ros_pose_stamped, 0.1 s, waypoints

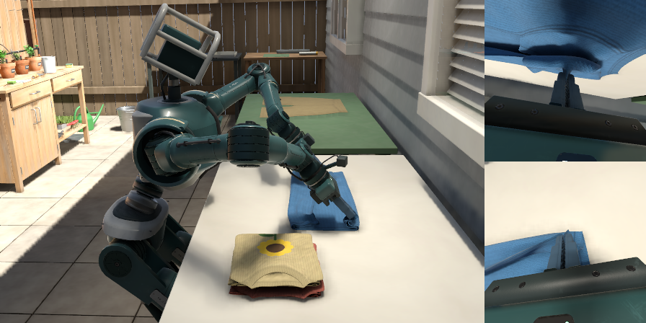R 527 -168 839, 66 0 -75, 0 -100 0, 3. L 470 163 863, 67 -1 -74, 1 100 0, 3. Base. Camera 355 -1453 1387, -9 95 -30, 100 8 -3
right_pose: {position: {x: 0.5274, y: -0.1682, z: 0.8391}, orientation: {x: 0.936, y: 0.002, z: 0.353, w: 0.001}}
right_gripper: {position: 0.0034}
left_pose: {position: {x: 0.4697, y: 0.1626, z: 0.8631}, orientation: {x: 0.005, y: 0.933, z: -0.003, w: 0.359}}
left_gripper: {position: 0.0035}
base: {forward: 0.0000, left: 0.0000, turn_left: 0.000}

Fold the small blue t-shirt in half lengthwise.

right_pose: {position: {x: 0.5221, y: -0.1690, z: 0.8347}, orientation: {x: 0.928, y: 0.001, z: 0.373, w: -0.002}}
right_gripper: {position: 0.0009}
left_pose: {position: {x: 0.4563, y: 0.1627, z: 0.8500}, orientation: {x: 0.004, y: 0.930, z: -0.006, w: 0.368}}
left_gripper: {position: 0.0005}
base: {forward: -0.0002, left: 0.0001, turn_left: 0.000}
